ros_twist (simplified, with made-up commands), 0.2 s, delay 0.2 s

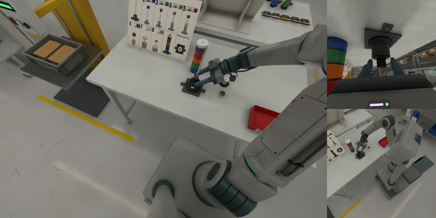R 434 276 854, -37 67 -64, -87 -49 -1, 52. Base. Head 33 63. Camera -23 185 1363, 38 25 -89, 54 -84 0

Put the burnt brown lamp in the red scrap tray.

twist: {linear: {x: 0.000, y: 0.000, z: 0.000}, angular: {x: 0.00, y: 0.00, z: 0.00}}
gripper: {position: 0.052}
cmd_vel: {linear: {x: 0.000, y: 0.000}, angular: {z: 0.00}}
head: {pan: 0.00, tilt: 0.00}
